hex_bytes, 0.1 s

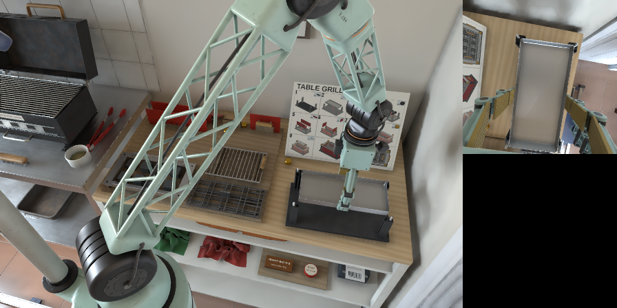R 322 924 700, -2 100 -1, -23 -2 -97, 128. Base. Camera 1054, -4 72 69, 100 5 0

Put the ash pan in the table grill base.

8007FC878800800800534800800800
